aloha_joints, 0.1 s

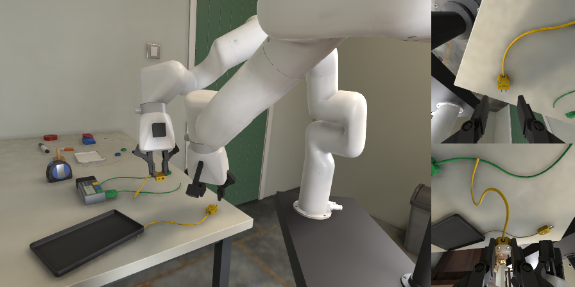R joints 46 22 -40 103 35 73 53, 552 -154 117, -18 31 -93, -87 -50 0, 24. L joints 43 19 6 112 25 39 105, 399 -136 74, -10 -35 -93, 96 -28 0, 46. Camera 346 529 382, 7 -96 -26, -99 -9 6
[0.757, 0.338, 0.111, 1.958, 0.433, 0.689, 1.835, 0.52, 0.801, 0.383, -0.695, 1.790, 0.609, 1.273, 0.927, 0.27]

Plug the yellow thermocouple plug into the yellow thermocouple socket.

[0.759, 0.350, 0.113, 1.968, 0.437, 0.663, 1.830, 0.52, 0.801, 0.383, -0.695, 1.789, 0.608, 1.273, 0.926, 0.00]
